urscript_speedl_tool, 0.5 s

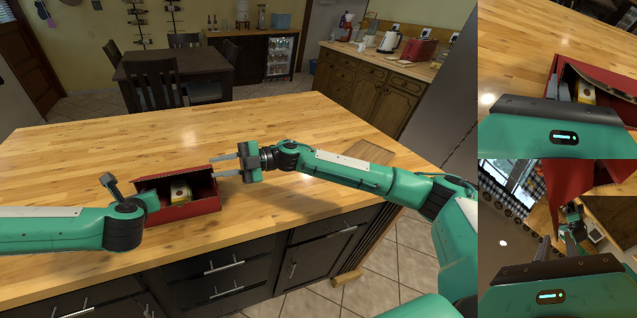R -64 369 418, -97 0 -25, 15 81 -57, 28. L -281 464 411, -27 47 84, 93 -10 35, 2. Base. Head -17 39. Camera 563, 0 63 78, 100 0 0

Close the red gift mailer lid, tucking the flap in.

speedl(in_tool([0.000, 0.000, 0.027, 0.01, 0.01, 0.00]), a=5) # right
rq_move(255) # right
speedl(in_tool([0.000, -0.001, 0.001, 0.00, 0.00, 0.00]), a=5) # left
rq_move(255) # left
set_base([0.000, 0.000, 0.000])
set_head([0.00, 0.00])
